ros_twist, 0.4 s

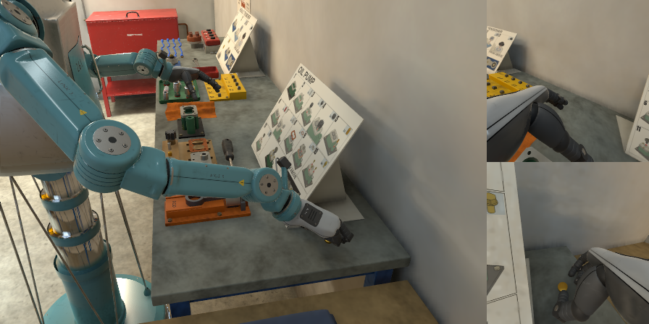R 619 -423 21, 38 36 -85, 68 -74 0, 19, tips 17 23 106, 17 71 108, 6 44 75. L 460 245 132, 52 -63 -57, -77 -64 0, 96, tips 15 12 123, 21 -106 124, 4 -106 125. Base. Camera 296 -1018 588, 19 84 -50, 97 -23 -1

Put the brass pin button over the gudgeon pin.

right_twist: {linear: {x: 0.017, y: 0.010, z: -0.047}, angular: {x: 0.00, y: 0.00, z: 0.00}}
right_gripper: {position: 0.019}
right_thumb: {thumb_x: 0.000, thumb_y: 0.000, thumb_z: 0.000}
right_index: {index_x: 0.000, index_y: 0.000, index_z: 0.000}
right_middle: {middle_x: 0.000, middle_y: 0.000, middle_z: 0.000}
left_twist: {linear: {x: 0.000, y: 0.000, z: 0.000}, angular: {x: 0.00, y: 0.00, z: 0.00}}
left_gripper: {position: 0.096}
left_thumb: {thumb_x: 0.000, thumb_y: 0.000, thumb_z: 0.000}
left_index: {index_x: 0.000, index_y: 0.000, index_z: 0.000}
left_middle: {middle_x: 0.000, middle_y: 0.000, middle_z: 0.000}
cmd_vel: {linear: {x: 0.000, y: 0.000}, angular: {z: 0.000}}
